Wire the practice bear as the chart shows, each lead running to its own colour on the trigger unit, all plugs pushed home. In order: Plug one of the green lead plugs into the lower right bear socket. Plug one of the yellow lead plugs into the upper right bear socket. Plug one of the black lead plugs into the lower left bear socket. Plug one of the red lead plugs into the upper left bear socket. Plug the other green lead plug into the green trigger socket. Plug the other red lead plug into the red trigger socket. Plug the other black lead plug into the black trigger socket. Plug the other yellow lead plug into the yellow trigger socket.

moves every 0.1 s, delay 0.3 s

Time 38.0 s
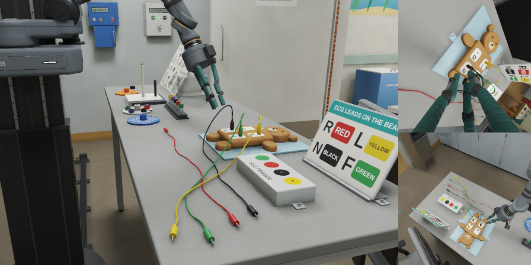C517 R511563543536588470592471526025e450452558

R483500503516504511500
R483502502516504510500
R483503502516504510500
R483504502517504510500
R483505502517504510500
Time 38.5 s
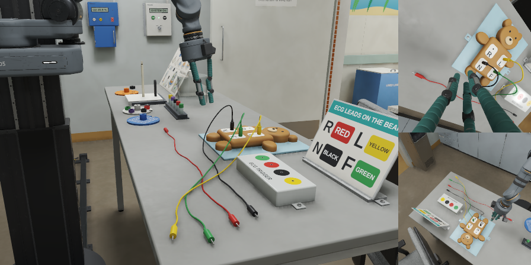C517 R502561544518598494598483513025e449446543

R484505501517504509500
R484506501516504509500
R483507501516504510500
R484508501516504510500
R484509500516505509500
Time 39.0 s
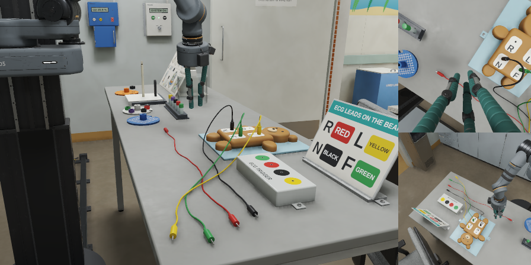C517 R493564544501598521600499502025e451448529

R484511500516505509500
R483513500516504509500
R484515500516504509500
R484517500515504509500
R484520501515505509500
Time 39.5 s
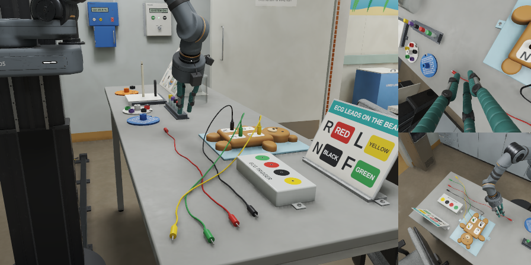C517 R483569544487586548599517497025e456457514

R483522501515505509500
R484521500514504509500
R487518499512503507500
R491513500508502505500
R496506500
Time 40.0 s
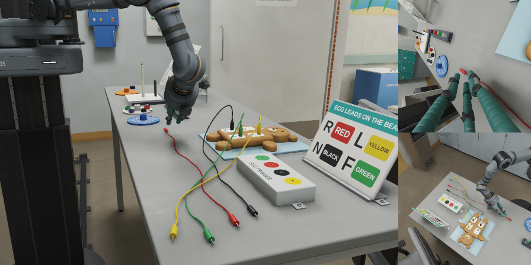C517 R474579545478566572594535497025e461478500

hold
hold
hold
hold
R497502511
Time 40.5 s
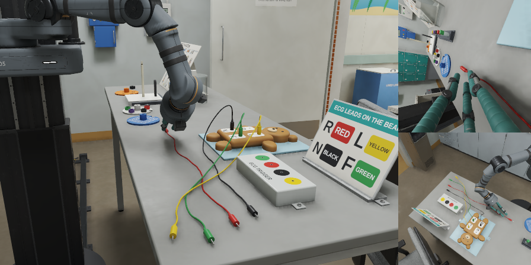C517 R471584545476557578591541498025e460491495

R494505523
R493508527500499500500
R494510523
R496513515
R498513507
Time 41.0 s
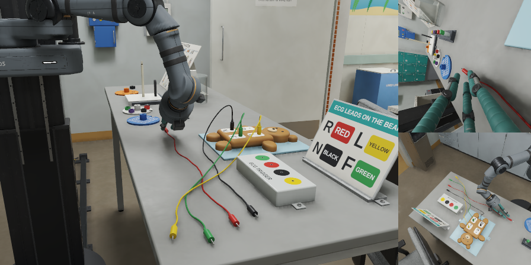C517 R469585551476557578591541498025e461490498

R500508502
R500505501
hold
hold
hold
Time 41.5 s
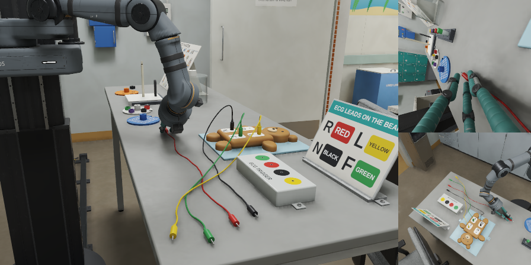C517 R468589556475557578591541499025e462494503

R500505501499500499490
R500504501499500499490
R500504501499500500490
R502503502500500500482
hold
hold
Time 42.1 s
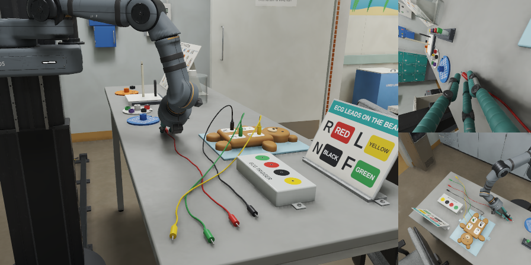C517 R467590556475557578591541499019e462494503

hold
hold
R504489501496499497500
R508476500492498494500
R513469499488496493500
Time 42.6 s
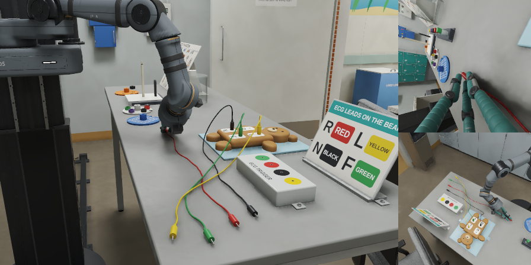C517 R468590556475557578591541499015e462494503

R517469498487495493500
R523475497486495492500
R527483496486495491500
R529488496485495491500
R530490496485496491500
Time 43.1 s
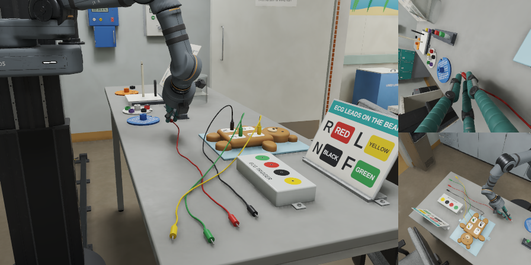C517 R473578556479571567595531497015e462473509

R530491495485496491500
R530492495485496491500
R531492495485496491500
R530492496485496491500
R531492496485496491500
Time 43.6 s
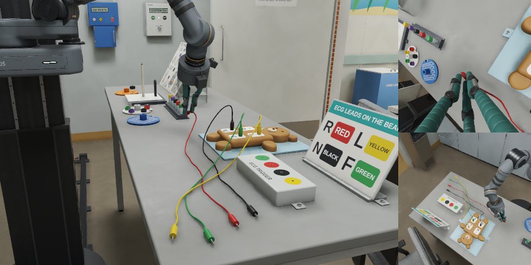C517 R489571553488589544599514499015e459461521

R530493495485496491500
R530493494485496490500
R530492495485495490500
R530492495485496491500
R530493494485496491500
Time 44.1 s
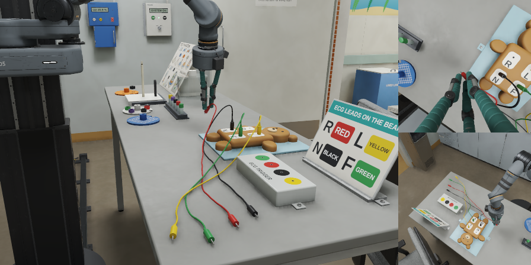C517 R506566551501598517600498505015e458458533

R530496493485496491500
R529497493485496491500
R526501492484496490500
R524506491484496490500
R522513490485496491500
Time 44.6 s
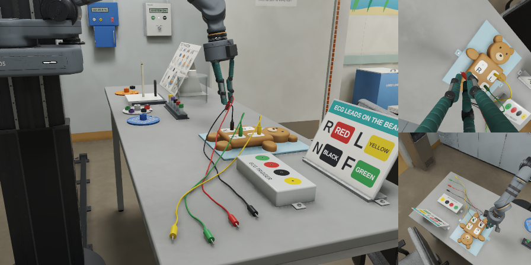C517 R522562548518598491597484516015e458461544

R520518488485496491500
R515520488487496492500
R510519491490496494500
R505513494494498496500
hold
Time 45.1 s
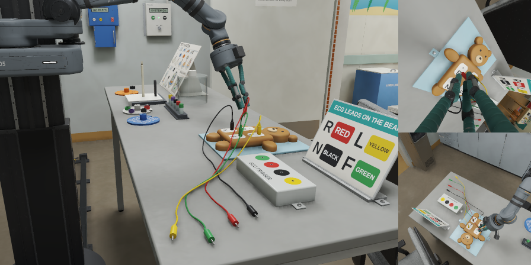C517 R535566544535588468592474529015e460471554

hold
hold
hold
hold
hold
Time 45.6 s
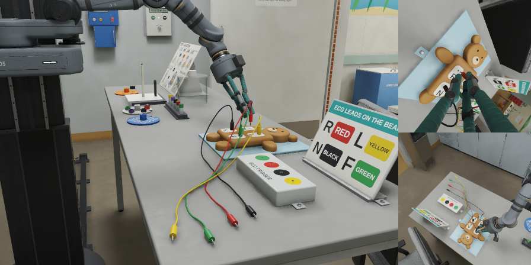C517 R538571542542582461589471534015e461477557

hold
R499505500499500501500
R499510501498500501500
R499512501
R500509501
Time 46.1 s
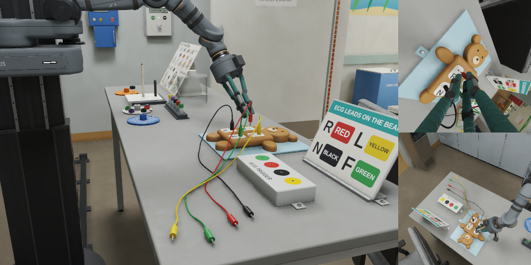C517 R538572542542582461589471534015e461477556

R500506500
hold
hold
hold
R499506499
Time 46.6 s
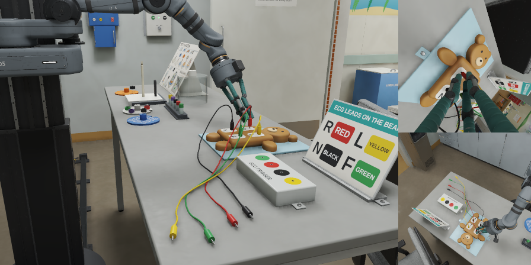C517 R538576542542581459589472535015e461481558

R499510500501500501500
R500512500
R500512500501500502500
R499510500
hold
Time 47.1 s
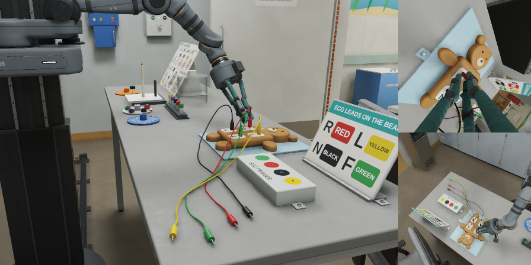C517 R538577542542581459589472535015e461482558

hold
R499509499
R499510499
hold
R499511499
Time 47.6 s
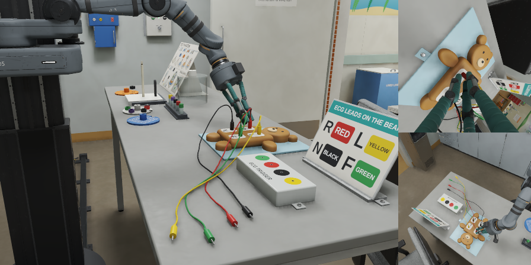C517 R538578542542581459589472535015e462484558

R499510500
R499505499
R499499499500500501500
R499498499
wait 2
R499498499500500500510
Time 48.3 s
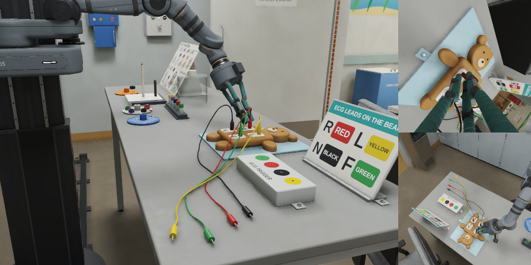C517 R538578542542581459589472535015e461483558

R499498500500500500509
hold
hold
R497495503
R492485508
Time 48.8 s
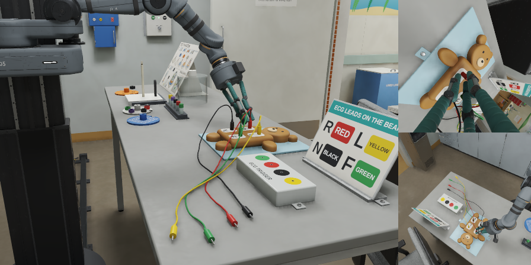C517 R538577542541582460589472535022e461482557

R485475511499498502500e492471512
R479472509496495505500e489467511
R476476504494491508500
R477484497494489511500
R479491491493488513500
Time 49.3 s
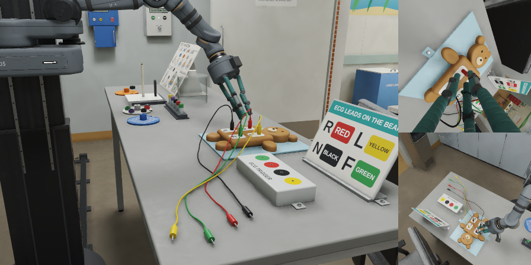C517 R534571544541582460589473536025e459474560

R480494490493487513500
R481495491493487512500
R481496491492487512500
R482496490492488512500
R482496490493488512500
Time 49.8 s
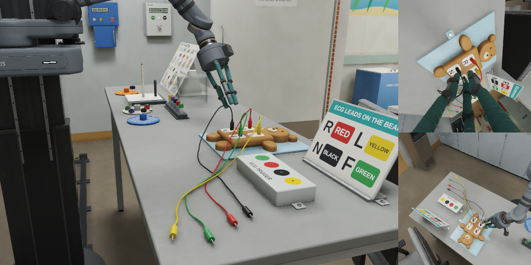C517 R523563543535584458582495557025e455461560

R482496490493488512500
R482495490493487512500
R482496491493487512500
R482496491493488512500
R483497491492488512500
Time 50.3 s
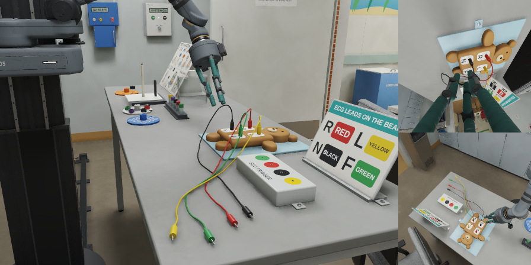C517 R513560538527584454565520574025e453456558

R483497491492487512500
R483497491493487512500
R482497491493488512500
R482498490493488512500
R483498491493487512500
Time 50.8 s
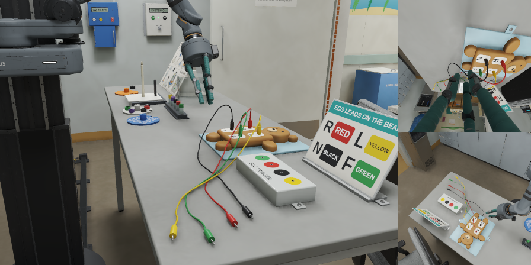C517 R503558533521583448538542582024e451453558

R483499491493487512500
R483499491493488511500
R483499491492488512500
R483499491492487512500
R483500492493487512500
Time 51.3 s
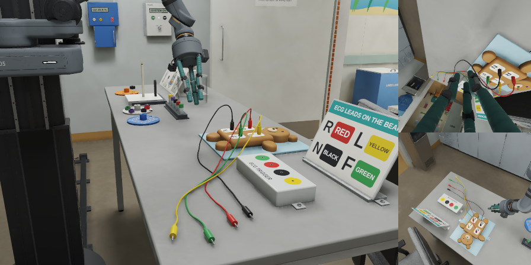C517 R494557528517580442506558581025e449450558

R483500491493488511500
R483500491493488512500
R483500492493487512500
R483501492492487512500
R483501492492487511500
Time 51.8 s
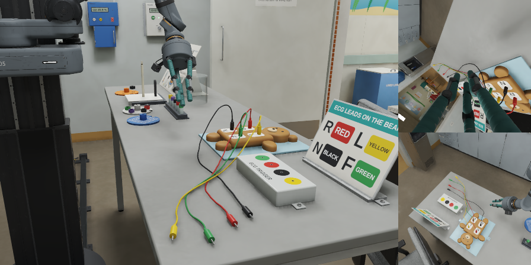C517 R484557523516574435474567570024e447449560

R484501492493488511500
R483501492493488512500
R483501491493487512500
R483501492493487512500
R484501493493488511500
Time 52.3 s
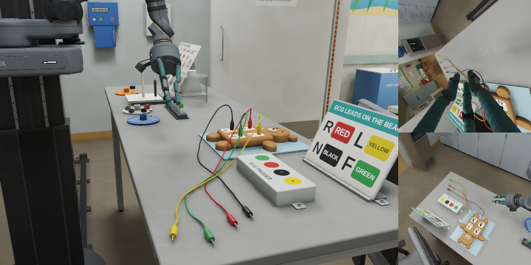C517 R475557518517568429444566550025e447450563

R487501494494490509500
R491501495496493507500
hold
R499500499
hold
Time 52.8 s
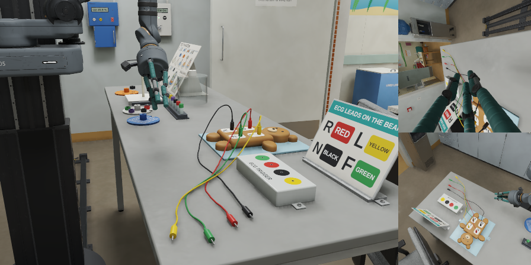C517 R467557514521563425422557526025e446452566

hold
B502500500
B508500500
B517500500
B527499500
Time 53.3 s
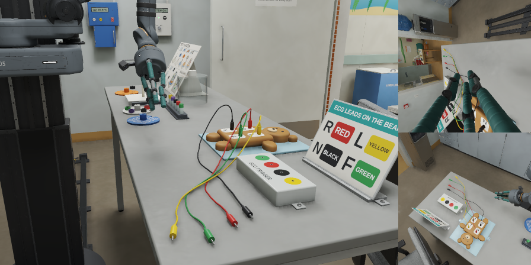C517 R466557513521562424420555523025e446453566

B536499499
B544500499
B551499500
B557499500
B562499499
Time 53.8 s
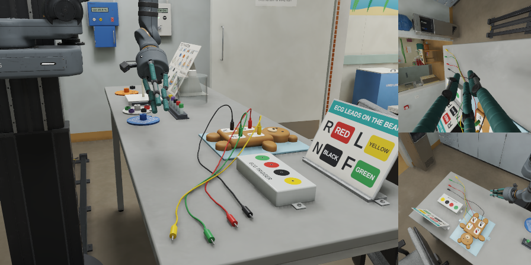C517 R469557501521562424420555524025e450453556

B565499499
B567499499
B569499499
B569500500
B567499500
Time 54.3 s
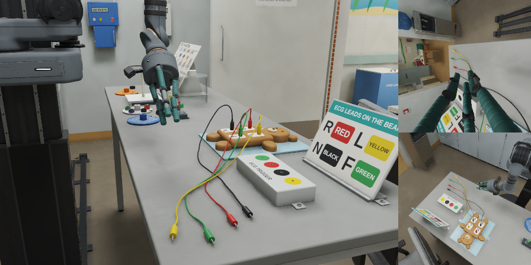C517 R480557469521562424420555524025e459453526

B565499499
B562500499
B557499499
B551499500
B543500500
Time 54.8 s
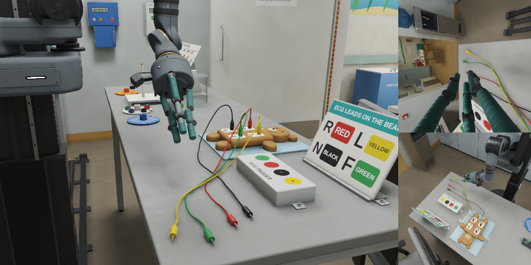C517 R491557434520562424420555524024e471453490

B536500500
B527500499
B519500499
B509499500
hold
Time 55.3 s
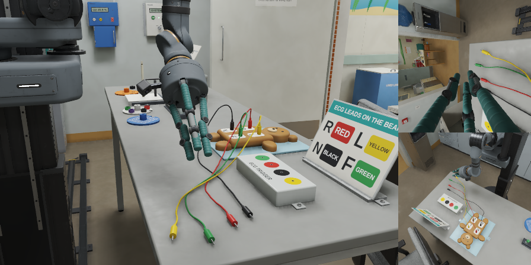C517 R499558410520562424420555524025e479452465

hold
hold
hold
hold
hold
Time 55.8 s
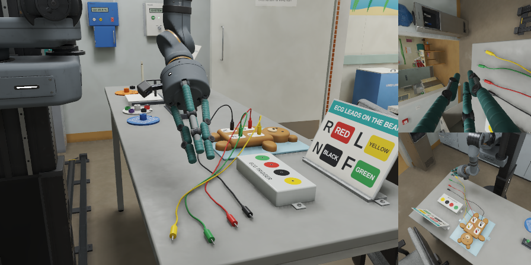C517 R499557408520562424420555524024e480452460

hold
hold
hold
R500502500
R499514502498497503500
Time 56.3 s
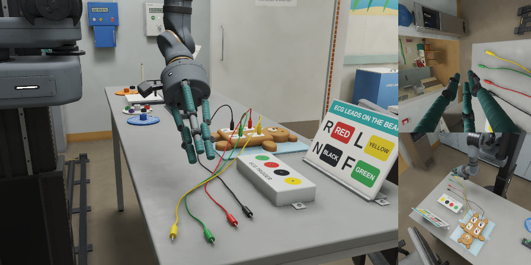C517 R499557407520562424420555524024e480453460

R498528503496493506500
R497540505495490508500
R496546506495488509500
R496543505495489509500
R497534504496492508500
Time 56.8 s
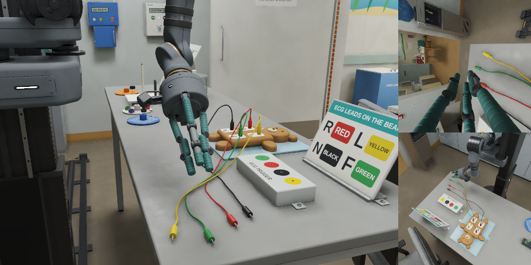C517 R499566408522560423416551516024e483460464

R498519503498495504500
R499506501
R500500500
hold
hold
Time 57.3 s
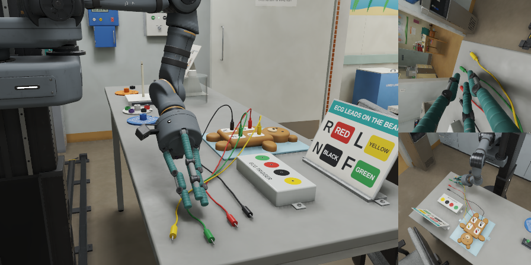C517 R497583410526556422409541499024e485483472

hold
R503502491500500501500
R507505482
R509506476
R509506477501500500500
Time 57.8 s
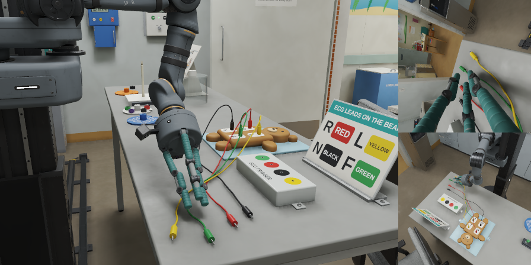C517 R497583410526557422409541500025e485482472

R508508480
R506510484
R504512491500499500500
R502511496
R500507499
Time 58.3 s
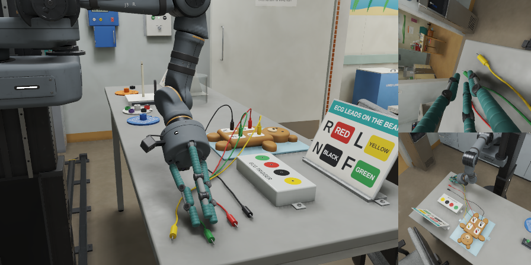C517 R501587398525558422409540500025e491485460

hold
hold
hold
hold
R500504499501500501490
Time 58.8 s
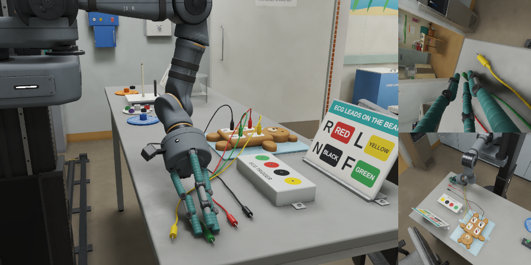C517 R502589396526557422409541500024e492489458

R500504499501500501490
R501504499501500501490
R501502499500500501482
hold
hold
hold
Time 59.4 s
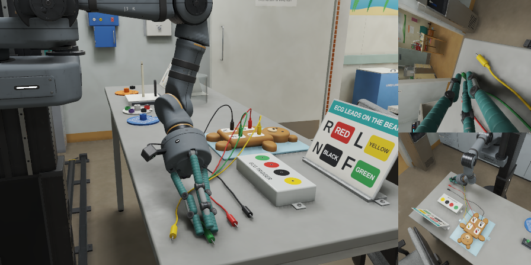C517 R502590396526558422409541500016e492489457

hold
R502488502505501500500
R505474507510502501500
R509466514515504502500
R512468520517505502500
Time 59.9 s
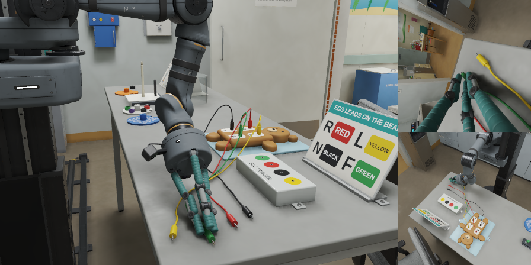C517 R502590396526558422409540500015e492489457

R515476525518505502500
R517484529518504502500
R519488531518504502500
R520490532519504502500
R520491533519504502500
